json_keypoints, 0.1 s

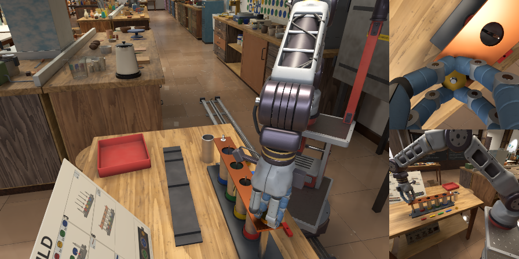R 941 119 149, 0 0 -100, -100 3 0, 0, tips 20 -4 145, 18 6 146, -18 5 145, -18 -7 146. Base. Camera 1343 219 572, -71 -51 -48, -57 82 -2
{"arm": {"points": [941.0, 118.5, 268.6, 950.7, 118.8, 148.5, 930.7, 119.4, 148.6], "thumb": [19.7, -4.1, 145.1], "index": [18.4, 6.4, 145.9], "middle": [-18.4, 4.6, 145.4], "ring": [-18.4, -6.7, 145.5]}, "base": [0.0, 0.0, 0.000]}

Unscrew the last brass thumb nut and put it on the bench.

{"arm": {"points": [941.1, 118.5, 269.2, 950.9, 118.7, 149.2, 930.9, 119.5, 149.2], "thumb": [18.7, -0.5, 143.5], "index": [18.4, -3.1, 141.9], "middle": [-18.4, -2.9, 142.0], "ring": [-18.4, 1.6, 141.7]}}
